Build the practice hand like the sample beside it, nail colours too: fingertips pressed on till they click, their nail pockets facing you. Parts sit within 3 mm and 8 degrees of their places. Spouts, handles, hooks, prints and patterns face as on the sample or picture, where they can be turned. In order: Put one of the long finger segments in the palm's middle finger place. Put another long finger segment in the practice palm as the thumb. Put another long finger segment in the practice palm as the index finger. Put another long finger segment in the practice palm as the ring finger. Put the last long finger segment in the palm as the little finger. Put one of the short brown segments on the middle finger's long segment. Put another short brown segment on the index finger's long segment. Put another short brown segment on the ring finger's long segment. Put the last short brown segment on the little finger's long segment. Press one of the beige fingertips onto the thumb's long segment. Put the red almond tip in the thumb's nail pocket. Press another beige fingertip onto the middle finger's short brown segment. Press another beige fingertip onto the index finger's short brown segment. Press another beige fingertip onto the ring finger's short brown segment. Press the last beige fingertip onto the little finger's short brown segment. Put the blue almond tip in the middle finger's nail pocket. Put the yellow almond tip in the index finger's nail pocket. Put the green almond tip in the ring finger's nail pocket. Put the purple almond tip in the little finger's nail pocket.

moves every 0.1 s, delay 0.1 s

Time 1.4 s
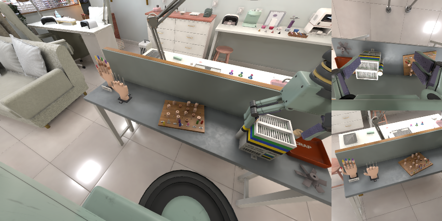C549 R572568293500600500406500535120e584545211

hold
B500502500
B501506500
B501512500
B502519500
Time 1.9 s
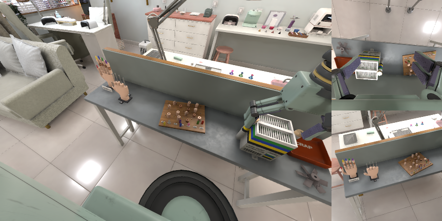C549 R572568293500600500406500535120e584545211

B502526500
B503531500
B503534500
B503538499
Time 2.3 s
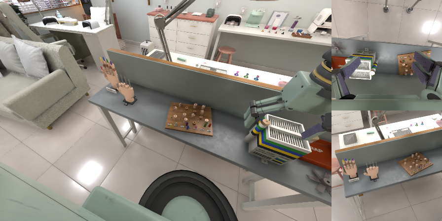C549 R572568293500600500406500535120e585545211

B503541499
B504543500
B504543500
B504542500
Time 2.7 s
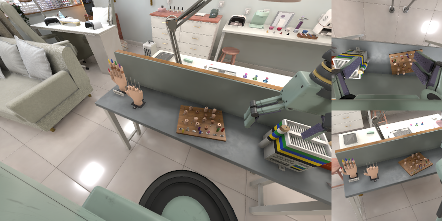C549 R572568293500600500406500535120e586545210

B503542499
B503538500
B503535500
B503531500
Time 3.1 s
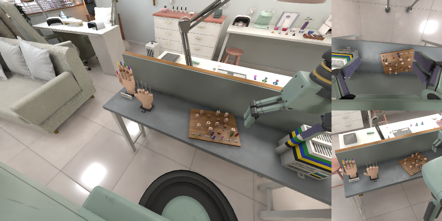C549 R572568293500600500406500535120e584545211

B502526500
B502521500
B501515500
B501508500
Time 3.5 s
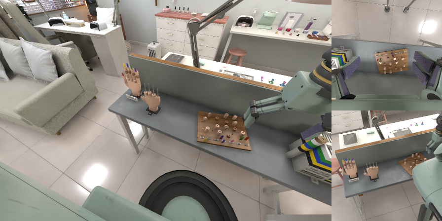C549 R572568293500600500406500535120e584545211

hold
hold
hold
hold
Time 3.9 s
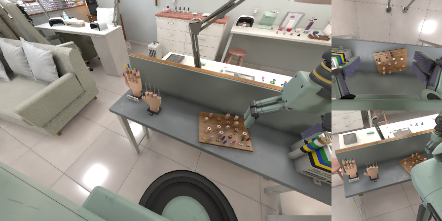C549 R572568293500600500406500535120e584545211

hold
R500511511500510500500
R499523523500521500500
R499535536500528500500
R499542543500532500500e510496530
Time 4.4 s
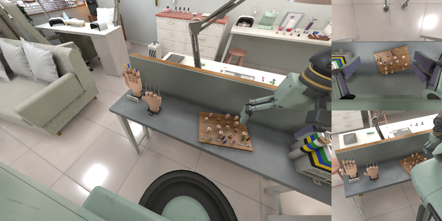C549 R572573297500600500412500548120e584543214

R499547549501535500500e514503539
R498547549501537499500e514506541
R498546548501538499500e516515543
R498546547501537500500e513515545
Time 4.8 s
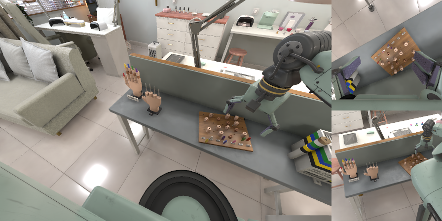C549 R571593318500600499451501587120e591544234

R498546547501536500500
R499541543501534499500
R499531533502530499500
R499521522502525500500
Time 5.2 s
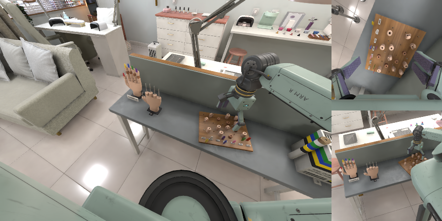C549 R571611337500600499500501600120e593547251

R500510511502516500500
R500503504
hold
hold
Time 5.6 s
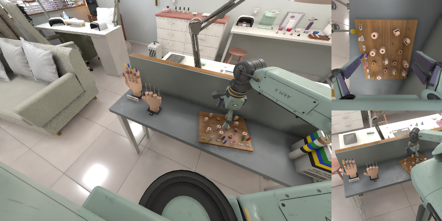C549 R570615341500600500519500598120e593548253

R499501499500500500460
R497502498500501500460
R494504497500501500460
R493505496500502500460
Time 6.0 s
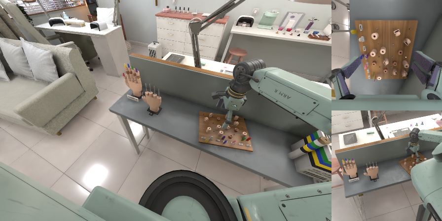C549 R570616340500600500519500598117e593548253

R490506495500502500460
R489507494500502500460
R488508493500502500460
R487509492499503500460
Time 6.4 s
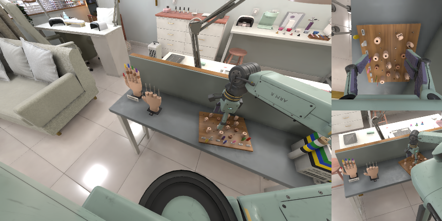C549 R566618338500600500522499598084e593548252

R488508493500503501460
R489506495500502501462
R491505495500502500500
R492505496500502500500
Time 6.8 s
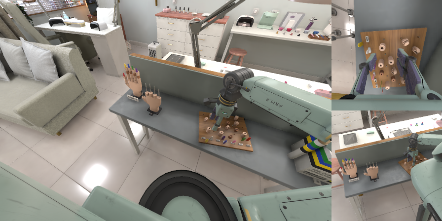C549 R561622335500600500526500597043e593548252

R494505496500502500500
R495504497500502500500
R496502498500502500500
R496502499
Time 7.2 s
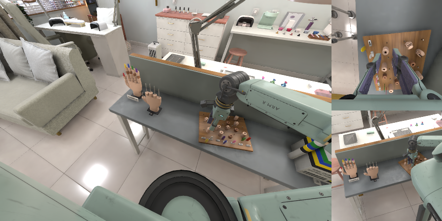C549 R558623334500600500529500596028e593548251

R498501499
hold
hold
hold
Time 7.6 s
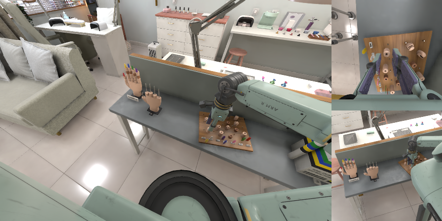C549 R557624333500600500530500596028e593548251

R500505500
R500510500500501500500
R499515500
R500517500500500500500
R500514500
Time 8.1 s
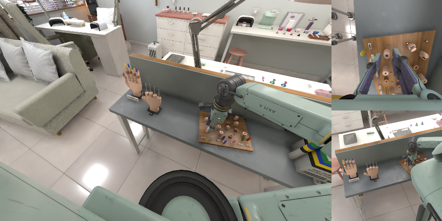C549 R557627333500600500530500595028e593550252

R500508500500500500482
R500504500
hold
R500501500
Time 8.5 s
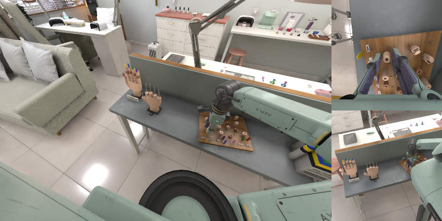C549 R557631333500600500530500595025e594552253

hold
hold
hold
hold
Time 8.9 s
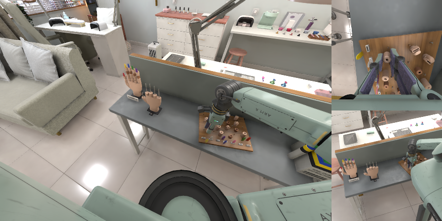C549 R557632333500600500530500595017e594552253

R498487501
R494472503
R481463511e498498514
R466460520500501500500e496498530
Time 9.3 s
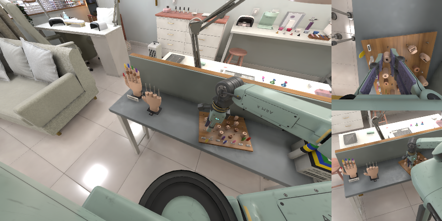C549 R556626334500600500530500595016e593549253

R454463526500502500500e494502545
R450467527500503500500e489498550
R448469528500503501500
R450470528500503500500e479493551
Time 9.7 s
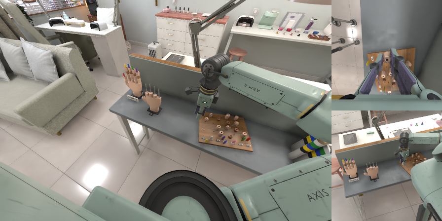C549 R539611343500600500533500594016e591549269

R448469529500503500500e476497553
R448470529500504500500e471493551
R449470529500504501500
R450470527501504501500
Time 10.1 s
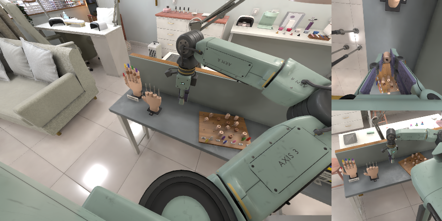C549 R518598355500600499537500593016e580545290

R450470528501503500500e461493542
R449470528501503500500e458498543
R451475527
R456481525501501500500
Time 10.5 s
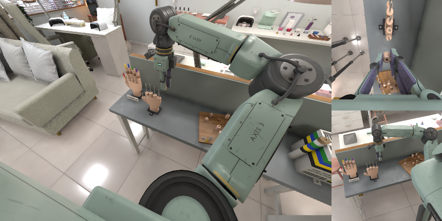C549 R494584368500600499542501591016e559541311

R467493518
R480505511
R492508505
R499504502
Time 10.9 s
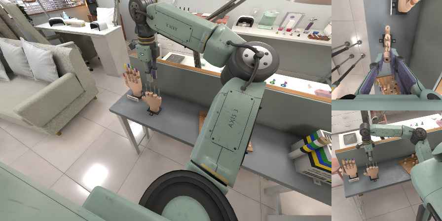C549 R483582374500600500543500590016e550540317

hold
hold
R499503501
R497505502
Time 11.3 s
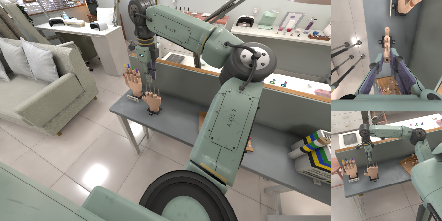C549 R482583375500600500543500590016e550541318

R496507503
R497506503
hold
hold
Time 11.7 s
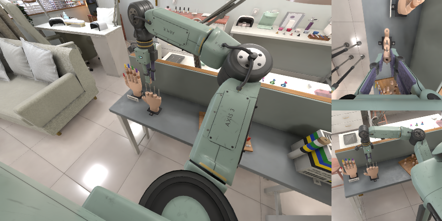C549 R481585376500600500543500590016e549542319

hold
R500502500
R500505500
R500508500
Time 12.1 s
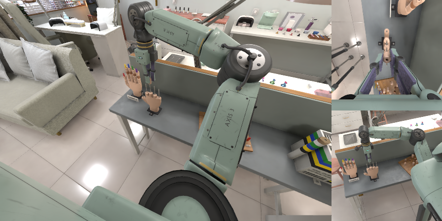C549 R481586376500600500543500590016e549542319

R500511500
R500518500
R500524500
R500527500
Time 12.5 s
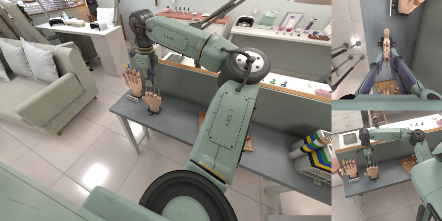C549 R481592376500600500543500590016e550544319

R500525500
R500517500
R500510500
R500504500
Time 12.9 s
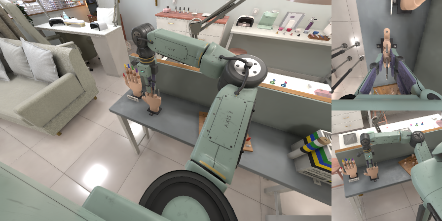C549 R481601376500600500543500590016e552548320

R500502500500500500510
hold
hold
hold
